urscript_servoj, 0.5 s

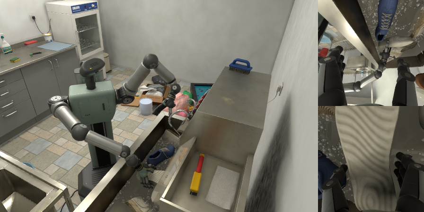R joints 89 -19 -122 56 -29 19 -140, 537 295 94, 1 53 -85, 76 -55 -33, 118, tips 0 -69 145, 23 67 146, 0 67 146, -23 67 147. L joints 159 22 88 124 72 53 -20, 235 471 354, 33 -54 -77, 89 44 7, 126, tips 0 76 145, 23 -74 147, 0 -74 147, -23 -74 146. Torso joints 583. Camera 1465 24 1298, -79 27 -54, 31 95 1
servoj([1.5618, -0.3237, -2.1277, 0.9779, -0.5076, 0.3333, -2.4484]) # right
rq_move(17) # right
set_thumb([0.000, -0.069, 0.145]) # right
set_index([0.023, 0.067, 0.146]) # right
set_middle([0.000, 0.067, 0.146]) # right
set_ring([-0.023, 0.067, 0.147]) # right
servoj([2.7818, 0.3906, 1.5379, 2.1599, 1.2508, 0.9263, -0.3528]) # left
rq_move(0) # left
set_thumb([0.000, 0.076, 0.145]) # left
set_index([0.023, -0.074, 0.147]) # left
set_middle([0.000, -0.074, 0.147]) # left
set_ring([-0.023, -0.074, 0.146]) # left
set_torso([0.583])

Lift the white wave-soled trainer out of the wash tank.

servoj([1.5608, -0.3258, -2.1285, 0.9740, -0.5076, 0.3356, -2.4494]) # right
rq_move(43) # right
set_thumb([0.000, -0.062, 0.145]) # right
set_index([0.023, 0.060, 0.146]) # right
set_middle([0.000, 0.060, 0.147]) # right
set_ring([-0.023, 0.062, 0.147]) # right
set_thumb([0.000, 0.075, 0.145]) # left
set_index([0.023, -0.073, 0.147]) # left
set_middle([0.000, -0.073, 0.147]) # left
set_ring([-0.023, -0.073, 0.147]) # left
